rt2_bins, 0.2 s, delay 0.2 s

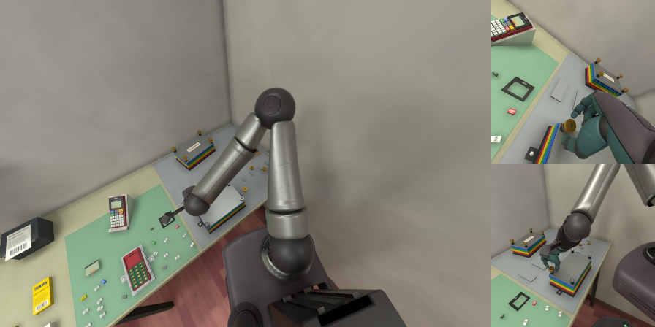R 357 265 960, 0 0 -100, 95 30 0, 20, tips 15 23 124, 15 72 125, 7 44 65, -10 41 58, -22 41 53. Base. Camera 13 133 1639, 58 -17 -80, -28 -96 0

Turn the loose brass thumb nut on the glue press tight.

0 125 128 129 128 128 128 194 128 128 128 128 128 128 127 128 129 128 128 130 128 128 129 128 128 128
